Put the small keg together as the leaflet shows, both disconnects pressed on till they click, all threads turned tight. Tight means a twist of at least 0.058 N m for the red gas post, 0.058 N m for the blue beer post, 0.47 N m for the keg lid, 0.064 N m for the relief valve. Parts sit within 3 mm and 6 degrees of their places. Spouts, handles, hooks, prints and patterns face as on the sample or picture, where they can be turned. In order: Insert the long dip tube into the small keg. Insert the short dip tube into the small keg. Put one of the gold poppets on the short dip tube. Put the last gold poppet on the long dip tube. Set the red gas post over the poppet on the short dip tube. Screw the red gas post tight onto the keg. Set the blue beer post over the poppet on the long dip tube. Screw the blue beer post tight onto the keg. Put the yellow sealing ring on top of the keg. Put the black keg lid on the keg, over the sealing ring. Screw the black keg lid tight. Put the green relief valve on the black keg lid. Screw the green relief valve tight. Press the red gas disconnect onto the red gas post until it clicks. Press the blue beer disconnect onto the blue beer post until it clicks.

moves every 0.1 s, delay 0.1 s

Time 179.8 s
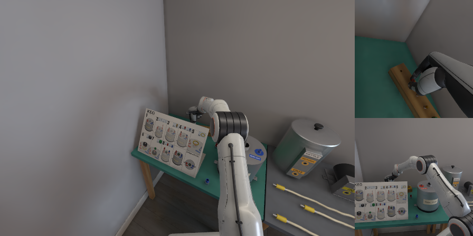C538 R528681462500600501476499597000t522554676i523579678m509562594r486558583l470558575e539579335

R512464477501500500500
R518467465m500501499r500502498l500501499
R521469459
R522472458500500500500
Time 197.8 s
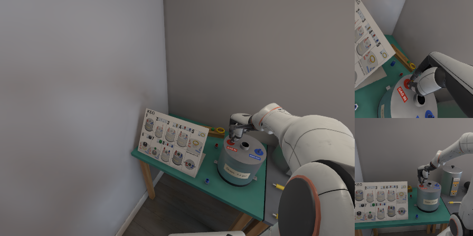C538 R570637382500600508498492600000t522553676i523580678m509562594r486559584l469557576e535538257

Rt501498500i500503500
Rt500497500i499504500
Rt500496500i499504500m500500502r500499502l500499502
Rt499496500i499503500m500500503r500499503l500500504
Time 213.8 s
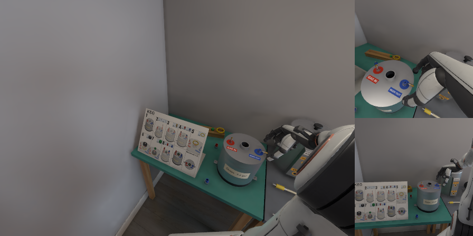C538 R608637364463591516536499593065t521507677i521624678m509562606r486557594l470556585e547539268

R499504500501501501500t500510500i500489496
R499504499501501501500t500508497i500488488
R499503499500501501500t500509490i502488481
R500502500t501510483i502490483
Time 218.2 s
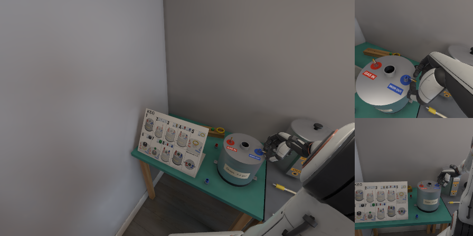C538 R607647365461590517538499593007t525547655i525587656m509562605r486557594l470556585e551540271

Ri500495500
Rt500503500i501495500
Ri501495500
Rt500502500i501495500
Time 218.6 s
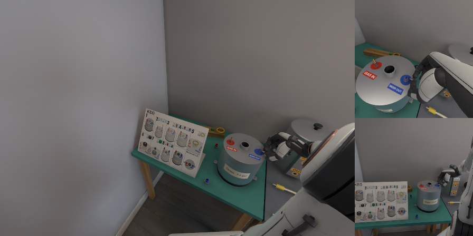C538 R607647365461590517538499593000t525552654i526581657m509562605r486557594l470556585e551540271

Rt499503500i500495500
Rt499504500i500495500
Ri500496500
Rt500500499i500499499
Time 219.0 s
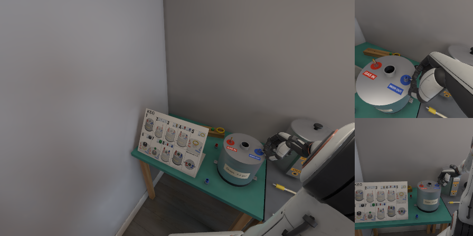C538 R607647365461590517538499593000t524554655i526577657m509561605r486557594l470556585e551540271

R499501499t501502498i501497497m500500496r500501496l500500497
Rm500499495r500500496l501500496
Rt501504499i501496499r500500496l501501496
R500500500t500502499i500497499m500500495r500500496l501501496
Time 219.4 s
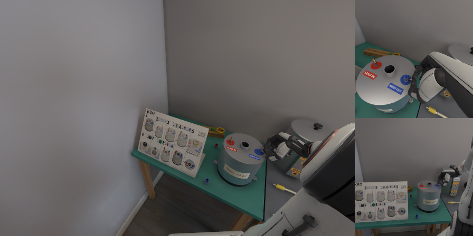C538 R607647364461590517538499593000t525554654i527577656m509561601r486557590l470556581e551540271

Rr500500496
R499501500t500502499i500498499r499501497l500501497
Rm500501498
Ri501497499r499502499
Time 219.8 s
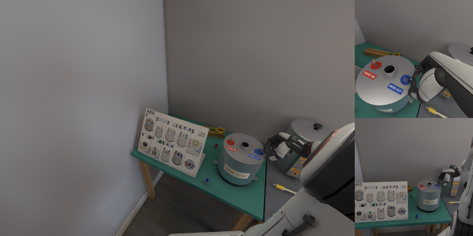C538 R607647365461590517538499593000t525554654i526577657m509562596r486558586l470558577e551540271

Rt500503499m500501498r500501498
Rm500500498r500501498l500500499
Ri500496498m500500497r500501497l500500498
Rl500501498
Rm500501498r500501498
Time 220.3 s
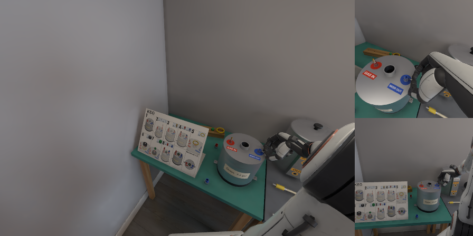C538 R607647365461590517538499593000t525553654i526576657m510562593r486559583l469558575e551540271

hold
hold
R499499500
R498498500
R498496500i500497498
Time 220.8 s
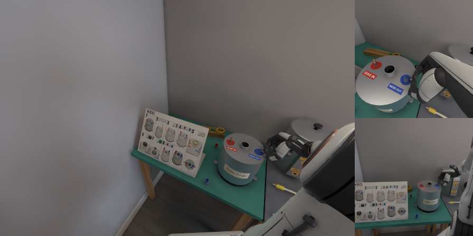C538 R607647365461590517538499593000t525553654i526576657m510563592r486560582l469559575e551540271

R498495501t500502500i500498499m500499501r500500501l501499501
R498496501m500499503r500500502
Rr500499502l501499502
Rt500502499m499500503r500499502
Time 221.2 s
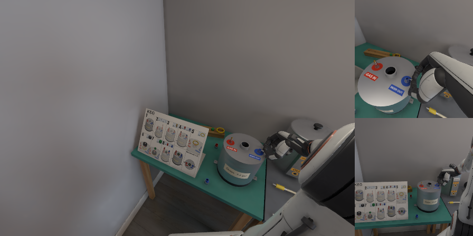C538 R606646365461590517538499593000t524553655i526576657m510562594r486559584l469558576e550540270

R500500499
hold
hold
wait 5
R499489500499500498500
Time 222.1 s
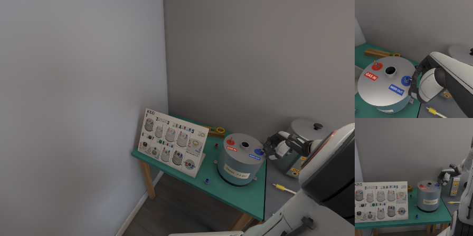C538 R607646365461590517538499593000t524554655i526577657m509562596r486559585l469557577e550540270

R499479500498501495500
R497481501495501489500
R496490501493500485500
R495493502493500483500t501503499i501497499l501500501
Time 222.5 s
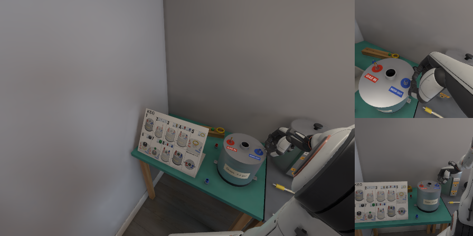C538 R606640365471595513539499592000t524554655i526577657m509562596r486559585l469557577e542539265

R495493501493501483500l501500500
R495494501493501482500t501504498i501496498m500500499r500501499l500500499
R495494501493500482500m500501498r499501498l500501498
R495495501493500484500m500501497r499501497l500501498
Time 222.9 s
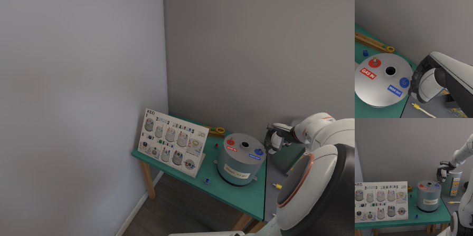C538 R606638365497600503540499592000t525554655i527576657m509562595r486559585l469557577e534538259

R496495502493501485500m500501497
R496496501493501485500r500501498l501500499
R495496501494500485500
R495496501494500486500
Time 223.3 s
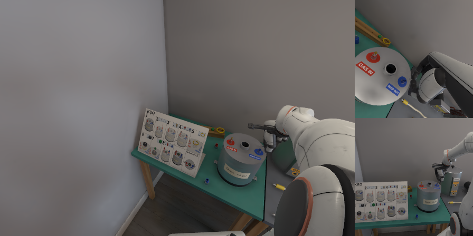C538 R605636365519598492540499591000t525554655i527576657m509564592r486560582l469558575e533539254

R496496501494501486500
R496498501493501485500
R495498501492500484500
R495497501492500483500
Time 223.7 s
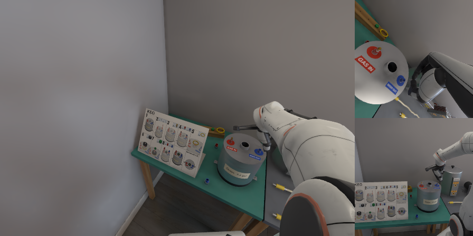C538 R604634365540590483541499591000t525554655i527576657m509564592r486560582l470558574e534539254

R494497501493501482500
R494499501492501483500
R495503501492501483500
R496506501492501483500
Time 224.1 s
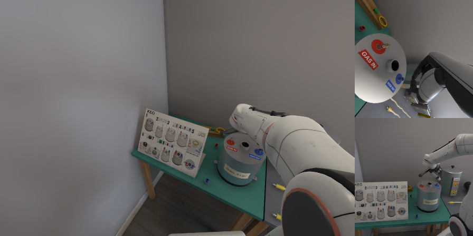C538 R603632365561575473542498591000t525554655i527576657m509564592r486560582l470558574e536538260

R497508500491500483500
R498508500491501483500
R498510500492501484500
R499510500493501486500
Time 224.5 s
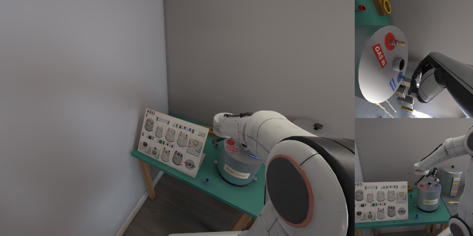C538 R602634365575557466542498591000t525554655i527576657m509564592r486560582l470558574e537539269

R500507499496501492500
R500502499498500497500
hold
Rt500503499
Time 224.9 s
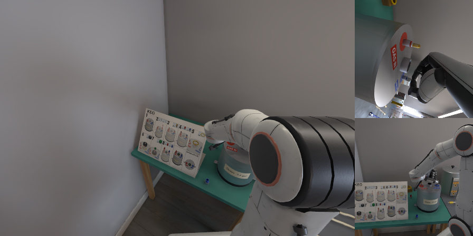C538 R602636365582543463542498591000t525554655i527576657m509564592r486560582l470558574e537540277

Ri500497499m500499502r500499502l500500501
Rm500499503l500499502
R501500499m500499503r500499503
Rm500500503l501499502
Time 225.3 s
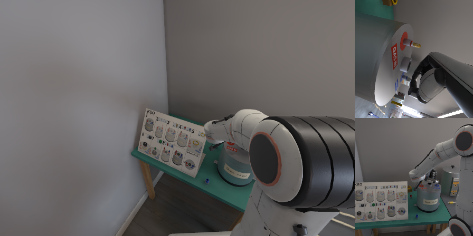C538 R602636365582544462543498590000t524554655i526576657m509562594r486559584l469557576e537540277

hold
R500500499
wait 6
R500502500
R500503500
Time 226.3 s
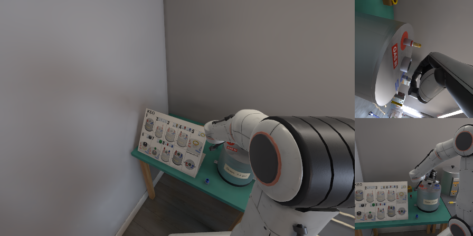C538 R602637365582544462543498590000t524554655i526576657m509562596r486559585l470557577e537540278

R501503499
R501502499
R500502499
R500502500
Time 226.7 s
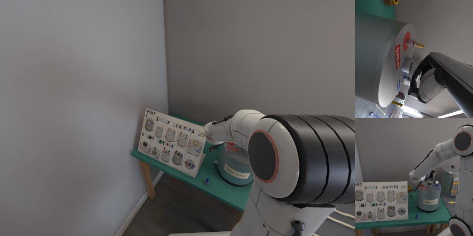C538 R603638365582544462543498590000t524554655i526576657m509562596r486559585l470557577e537540279

R500503500
hold
hold
R500500499
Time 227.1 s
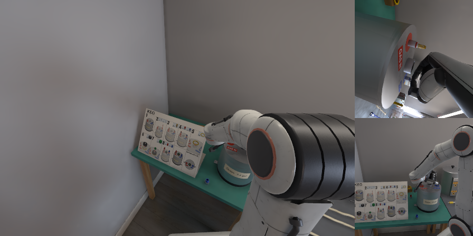C538 R603639365582544462543498590000t524554655i526576657m509562596r486559585l470557577e537540280

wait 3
R500500499
R500501499
R500501500
R500501500
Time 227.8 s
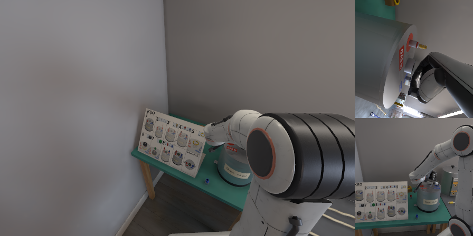C538 R602640365582544462543498590000t524554655i526576657m509562596r486559585l470557577e537540280

R500501500
R500501499
hold
hold
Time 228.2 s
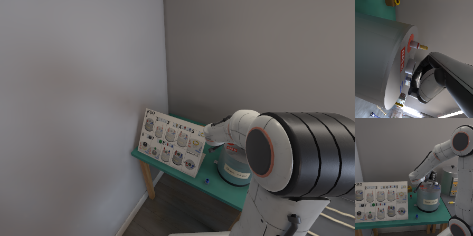C538 R602640365582544462543498590000t524554655i526576657m509562596r486559585l470557577e537540280

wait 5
Rt501502499
Rt500501499i500499499
Rt500499500i500501500
hold
Rt500498500i500502500
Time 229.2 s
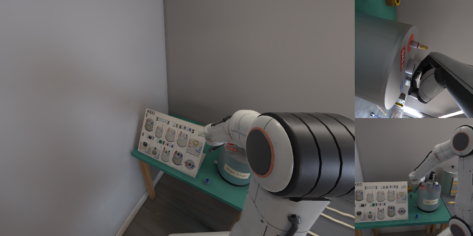C538 R602640365582544462543498590000t524553655i526577657m509562596r486559585l470557577e537540280

Rt500497500i499503500
Rt500496500i499504500
Rt500493500i498510500m500500503r500500503l500500502
Rt500496500i499507500m500498505r500498504l500500504
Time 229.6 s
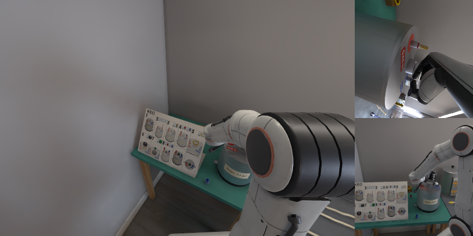C538 R602640365582544462543498590003t524549655i525583657m509562597r486559586l469557578e537540280

Rm500498505r500498506
Rm500499505
Rr500500503l500500502
Rr500500502
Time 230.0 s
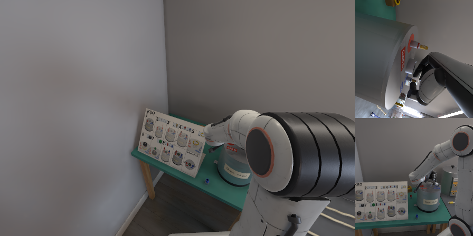C538 R602640365582544462543498590007t524546655i525587657m509561604r486557592l469557582e537540280

Ri500499499m500501502r500500502l501500502
R500498499l501499501
Rl501499501
Rl500499501
hold
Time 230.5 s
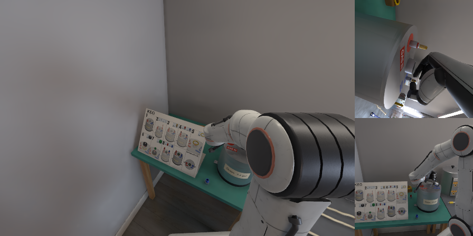C538 R602640365582544462543498590007t524546655i525587656m509561605r486557594l469555584e537540280

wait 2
R498488501t501497500i500503500
R495477502
R494472502t500498500
R495473501
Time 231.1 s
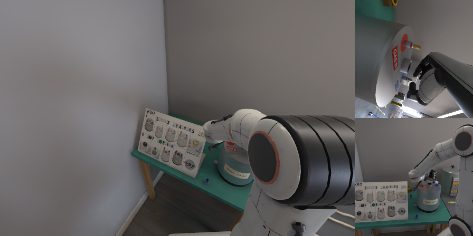C538 R601635365582543462543498590010t525544655i525589656m509561605r486557594l469555584e537540277

R496475501
R497478501
R499486501
R500495500
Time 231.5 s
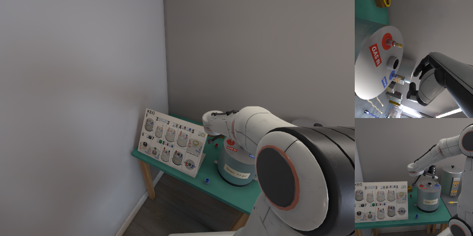C538 R599624366582544463542498591011t524544655i525590657m509561605r486557594l469555584e536539271

hold
hold
hold
Rt500496505i498506507
Rt500480517i496524519
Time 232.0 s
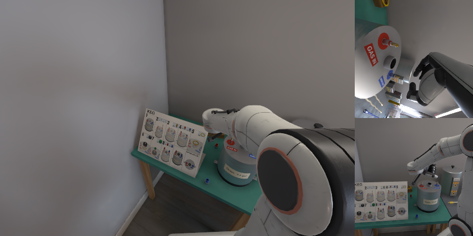C538 R599623366582544462543498590012t524543656i525591658m509561605r486557594l469555584e536539271

Rt500464522i495545520
Rt501451514i499544511
Rt498460503
Rt497477498i502514498
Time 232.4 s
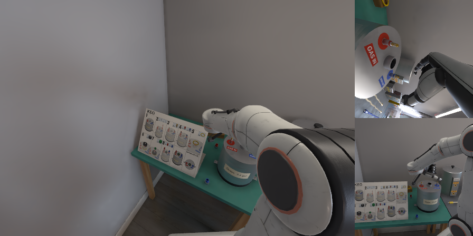C538 R599623366582544462543498590088t524493677i521641678m509561605r486557594l469555584e536539271

hold
Ri500504499
hold
R498500500500501501500t500502501i500498501
R488502507501504503500t500508502i500492502
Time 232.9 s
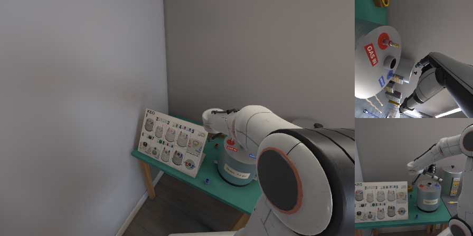C538 R599623366582544462543498590100t521484675i522648676m509561605r486557594l469555584e536539271

R475504515503507505500t500511501i500489501
R464506522504511507500t500513501i500489501
R459507526505513508500i499488500
R459509531506514509500i499488500
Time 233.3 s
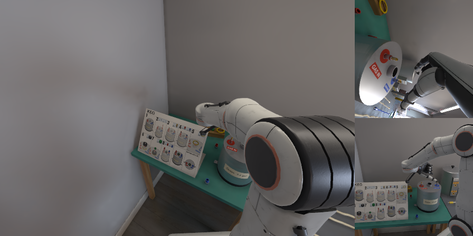C538 R587626373572552455554498584081t521496677i522635678m509561605r486557594l469555584e534541284

R463509534506514509500i500489500
R470509541507514509500t500502498i500489500
R478510547507514508500t500508499i500489500
R488511549508514508500t500510500i500489500
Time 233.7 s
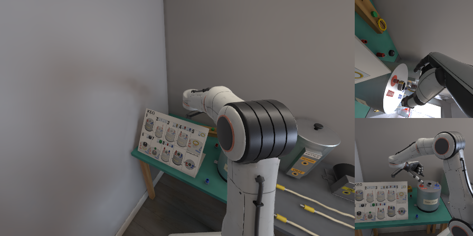C538 R571630390554565447571499571068t522502677i521620678m509561605r486557594l469555584e530551305

R496514550509514508500t500511500i500488500
R501524544509514507500t500511500i500488500
R503535536509514506500t500511500i500488500
R503544526510514505500t500511500i500494500
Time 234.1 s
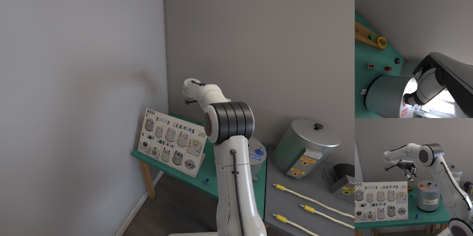C538 R567640410534577446584500554046t522516677i521605678m509561605r486557594l469555584e530567326

R504548517511513505500t500511500i500495500
R504552510511513505500t500511500
R505552505511513504500t500506500i500498500
R504550502511513503500t500502499i500495499m500500499r500501499l501500499
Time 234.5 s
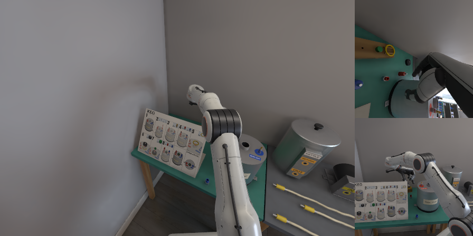C538 R567662417517586451594501535030t522529677i521599678m509561605r486557594l469555584e533578334

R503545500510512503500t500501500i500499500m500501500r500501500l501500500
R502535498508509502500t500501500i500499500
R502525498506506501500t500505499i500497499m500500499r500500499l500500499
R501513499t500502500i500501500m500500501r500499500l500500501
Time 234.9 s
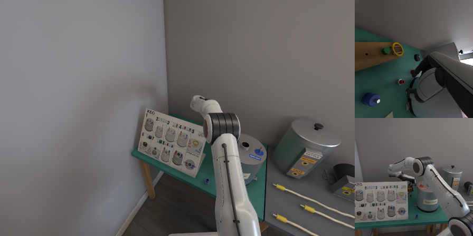C538 R567681418507592460598500519028t522531677i522597678m509562605r486558594l470556584e534582337

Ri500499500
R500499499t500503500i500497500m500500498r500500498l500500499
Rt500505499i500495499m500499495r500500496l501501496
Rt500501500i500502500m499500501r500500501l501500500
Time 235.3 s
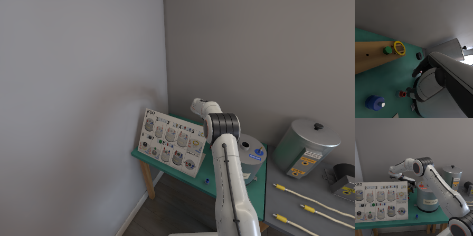C538 R567683418507592462598500518023t522534676i522595678m509562604r486557592l470556584e534582337

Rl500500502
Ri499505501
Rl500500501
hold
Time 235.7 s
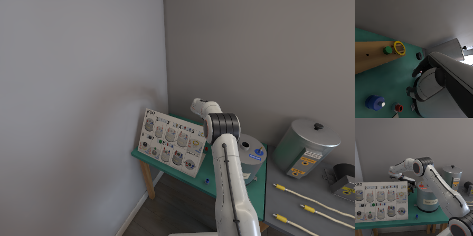C538 R567683418507592462598500518025t521535676i522599678m508562606r486557594l470556585e534582337

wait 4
R488498494501506500500
R475498488501511500500
R467499485500514500500
R467500484499515500500
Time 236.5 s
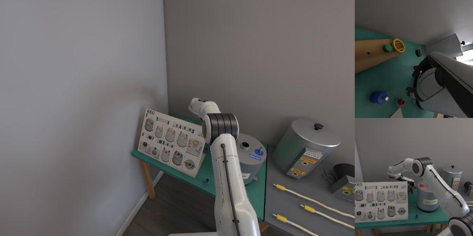C538 R560683415503593463600500507025t521535676i522599678m508562606r486557594l470556585e531582337

R472500487499513500500
R479499490500510500500
R488499494
R497499497499502501500
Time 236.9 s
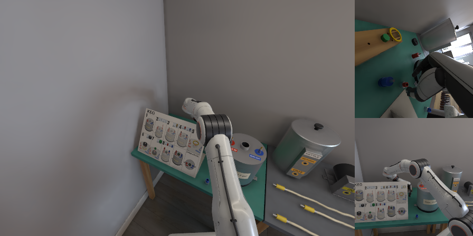C538 R548683410497593463599500490025t521535676i522599678m508562606r486557594l470556585e528584337

hold
R501499499
hold
hold
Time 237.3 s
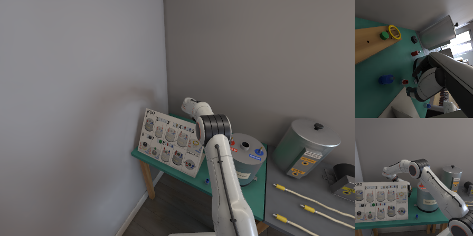C538 R548683410496592462599500489025t521534676i522598678m508562606r486557594l470556585e528584338

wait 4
Ri500500499
hold
hold
hold
R501509499
R501518499
R500519499
R500513500
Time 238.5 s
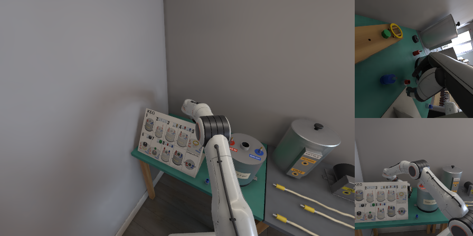C538 R548688410496592462599500489025t521534676i522598677m508562606r486557594l470556585e528587339

R500507499
hold
hold
hold
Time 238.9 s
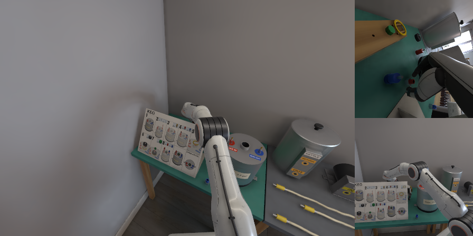C538 R548691410496592462599500489025t521534676i522598677m508562606r486557594l470556585e528588340

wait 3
Rt500504500i500498500
hold
Rt500504500i500498500
Rt499504500i499497500
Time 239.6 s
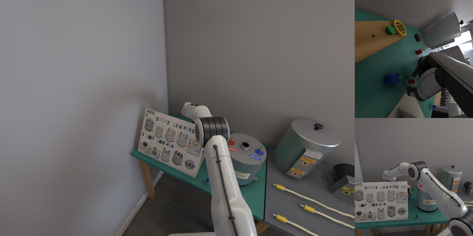C538 R548691410496592462599500489021t522537676i522597678m508562606r486557594l470556585e528588340

hold
Rt500503500
Rt500503500i500496500
Rt500503500
